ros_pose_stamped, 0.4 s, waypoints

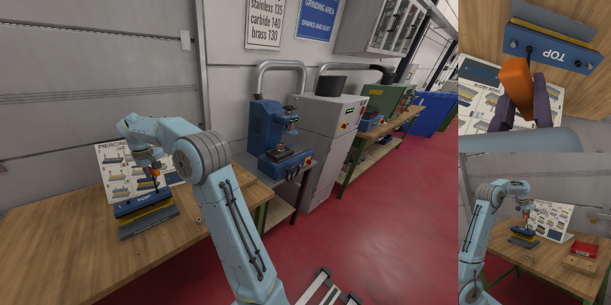R 593 122 222, 1 0 -100, -50 87 -1, 21. Base. Camera 15 134 585, 73 -49 -48, -56 -83 0
pose: {position: {x: 0.5929, y: 0.1217, z: 0.2218}, orientation: {x: -0.257, y: 0.966, z: -0.003, w: 0.005}}
gripper: {position: 0.0209}
base: {forward: 0.0000, left: 0.0000, turn_left: 0.000}

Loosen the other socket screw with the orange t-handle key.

pose: {position: {x: 0.5885, y: 0.1137, z: 0.2209}, orientation: {x: -0.627, y: 0.779, z: -0.004, w: 0.003}}
gripper: {position: 0.0000}
